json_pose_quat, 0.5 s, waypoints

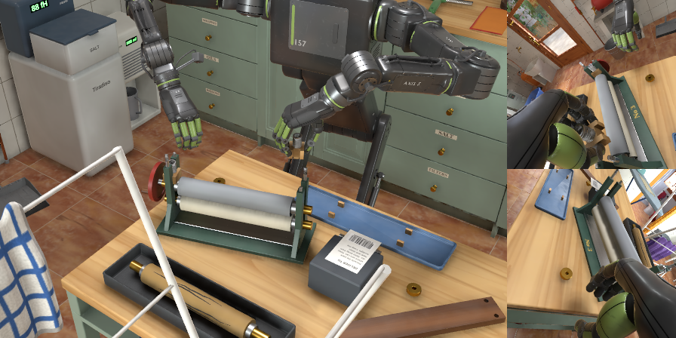R 432 -212 118, 0 -1 -100, 50 86 -1, 42, tips 15 18 124, 21 75 125, 4 75 125, -12 76 122, -28 78 109. L 530 128 252, 5 -5 -100, -33 94 -6, 26, tips 15 -28 124, 21 -70 125, 4 -70 125, -13 -64 122, -28 -66 109. Base. Camera 1578 539 1011, -72 -36 -59, -44 90 0
{"right": {"position": [0.432, -0.212, 0.118], "rotation": [0.000, -0.261, -0.965, 0.003], "gripper": 0.042, "thumb": [0.015, 0.018, 0.124], "index": [0.021, 0.075, 0.125], "middle": [0.004, 0.075, 0.125], "ring": [-0.012, 0.076, 0.122], "little": [-0.028, 0.078, 0.109]}, "left": {"position": [0.530, 0.128, 0.252], "rotation": [0.019, -0.170, 0.985, -0.029], "gripper": 0.026, "thumb": [0.015, -0.028, 0.124], "index": [0.021, -0.070, 0.125], "middle": [0.004, -0.070, 0.125], "ring": [-0.013, -0.064, 0.122], "little": [-0.028, -0.066, 0.109]}, "base": [0.000, 0.000, 0.000]}

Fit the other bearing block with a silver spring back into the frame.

{"right": {"position": [0.432, -0.213, 0.118], "thumb": [0.015, 0.019, 0.124]}, "left": {"position": [0.553, 0.154, 0.240], "rotation": [0.020, -0.056, 0.998, -0.032], "gripper": 0.011, "thumb": [0.017, -0.052, 0.115], "index": [0.020, -0.055, 0.121], "middle": [0.004, -0.061, 0.123]}}
